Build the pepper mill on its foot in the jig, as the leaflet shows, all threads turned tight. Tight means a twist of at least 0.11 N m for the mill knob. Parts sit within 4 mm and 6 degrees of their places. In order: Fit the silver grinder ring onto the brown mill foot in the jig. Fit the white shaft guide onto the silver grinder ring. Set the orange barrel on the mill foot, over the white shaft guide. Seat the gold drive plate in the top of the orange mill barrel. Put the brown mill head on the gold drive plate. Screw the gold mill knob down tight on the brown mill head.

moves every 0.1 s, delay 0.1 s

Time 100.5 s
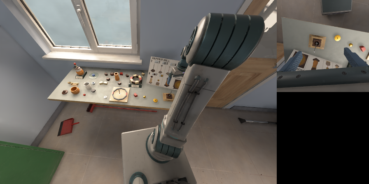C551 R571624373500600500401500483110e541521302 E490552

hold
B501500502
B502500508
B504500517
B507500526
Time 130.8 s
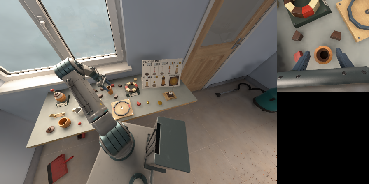C551 R429676407550587497494500400068e419570342 E422552

R500500499500500500460
R500500499500500500460
R500500500500500500490
R500500500500500500490
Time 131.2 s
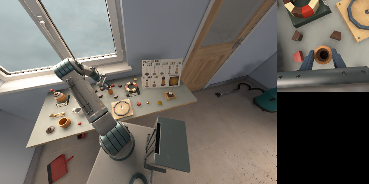C551 R429676407550587497494500400045e419570342 E422552

R500500500500500500490
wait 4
R501486500
R504471500
R518460499500499501500
R534458498
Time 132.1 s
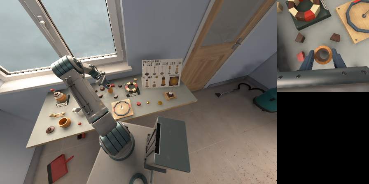C551 R433666407550587497494500400045e422562340 E421552

R550466497500499500500
R559477496500498499500
R563483496500498499500
R564484497500498500500
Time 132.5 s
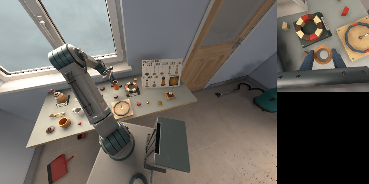C551 R457654405550587499497500400045e434549336 E422552

R564484496500498500500e526481496
R564484496500498500500
R563484496
R563484496500498500500
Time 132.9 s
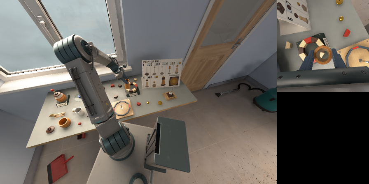C551 R488647403549587500500500400045e446541335 E422552

R563484496500498499500
R563484496500498499500
R563484497500498500500
R564483497500498500500
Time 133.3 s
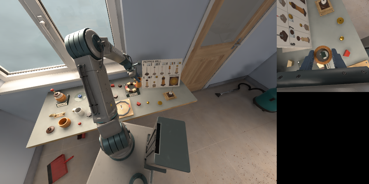C551 R512641402550587501503500400045e459536334 E422552

R564483496500498500500
R563484496500498500500
R563484496500498500500
R563484497
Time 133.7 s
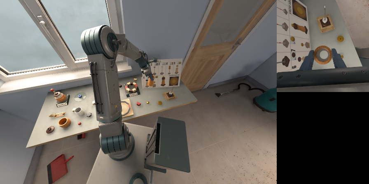C551 R543633399549587502506499400045e473535334 E422552

R563484497501498499500
R563484496500498499500
R562486496500498500500
R561489496500498500500
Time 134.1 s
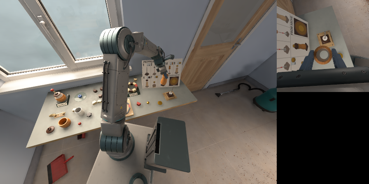C551 R567627398549587504508499400045e488536335 E422552

R554498497501498500500
R543507497
R526514499500499499500
R512516500500499499500
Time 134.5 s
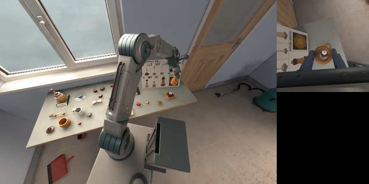C551 R586630397549587505511500401045e499541337 E421552

R503510500
hold
hold
hold
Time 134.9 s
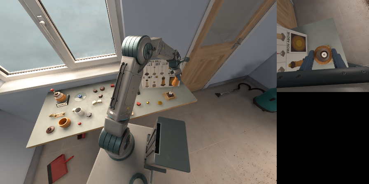C551 R587632397550587505511500401045e500542338 E422552

R499511501
R500524501
R500535502
R500541501
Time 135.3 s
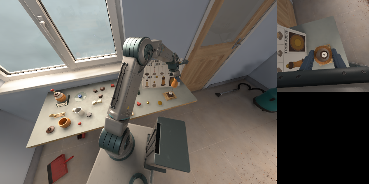C551 R587641397550587505511500401045e501546341 E422552

R499543500
R500541499
R500535500
R500529500
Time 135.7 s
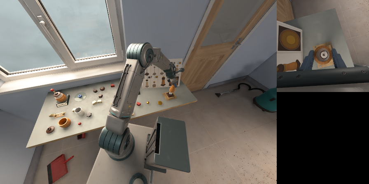C551 R587660397550587505511500401045e503554348 E422552

R499521500
R499516499
R500513499
R500511500
